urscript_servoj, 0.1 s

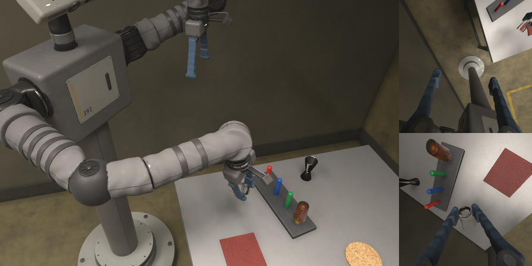R joints 89 12 -89 72 -114 89 -142, 621 48 970, 9 25 -96, -7 -96 -26, 33. L joints 116 62 -74 127 -112 146 -151, 321 265 1203, 0 0 -100, 22 -98 0, 124. Camera 823 -534 1729, -40 64 -66, 85 53 0
servoj([1.5536, 0.2105, -1.5593, 1.2566, -1.9970, 1.5552, -2.4816]) # right
rq_move(187) # right
servoj([2.0288, 1.0770, -1.2891, 2.2211, -1.9603, 2.5403, -2.6384]) # left
rq_move(0) # left

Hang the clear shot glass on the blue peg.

servoj([1.5537, 0.2450, -1.5340, 1.3549, -2.0541, 1.4400, -2.4829]) # right
rq_move(255) # right
servoj([2.0298, 1.0765, -1.2899, 2.2213, -1.9612, 2.5412, -2.6386]) # left
